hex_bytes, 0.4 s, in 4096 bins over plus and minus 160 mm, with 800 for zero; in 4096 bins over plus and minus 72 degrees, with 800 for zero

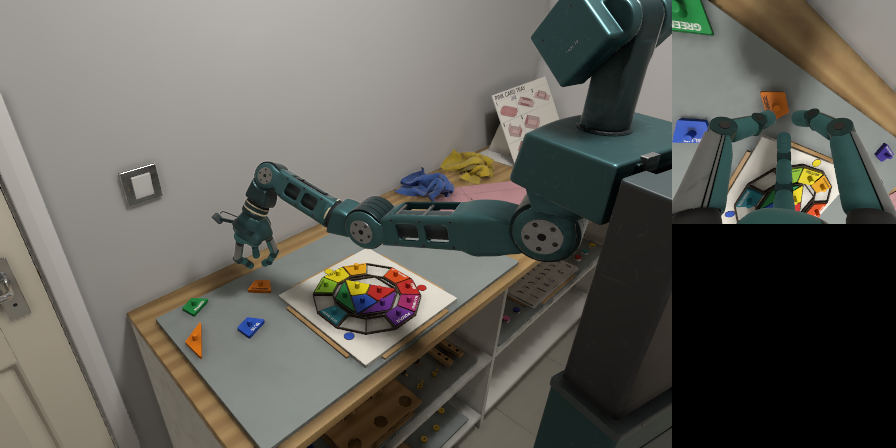R -226 677 983, -6 97 23, 73 -12 68, 23, tips 0 -20 152, 17 10 153, -17 10 152. Base. Camera 785, -2 51 86, 100 4 0

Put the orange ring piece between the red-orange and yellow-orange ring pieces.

7B07D3973800800800D7F800800800800800800800800800800800800
